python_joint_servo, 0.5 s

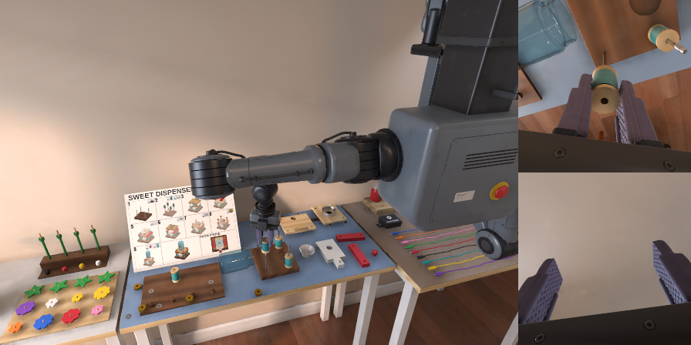R joints -10 6 1 138 -2 -20 -23, 513 -245 472, 95 6 30, 10 87 -49, 94. L joints 71 93 -96 132 -71 -15 -82, 257 418 159, 0 0 -100, -46 -89 0, 27. Torso joints 506. Base. Camera -555 608 845, 88 -19 -44, -22 -98 -2
right.servo_j([-0.173, 0.102, 0.019, 2.411, -0.035, -0.352, -0.407])
right.gripper.move(0.094)
left.servo_j([1.242, 1.625, -1.668, 2.299, -1.240, -0.266, -1.424])
left.gripper.move(0.027)
torso.move(0.506)
base.move(0.000, 0.000, 0.000)

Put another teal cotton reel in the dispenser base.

left.servo_j([1.149, 1.565, -1.734, 2.211, -1.091, -0.340, -1.499])
left.gripper.move(0.018)
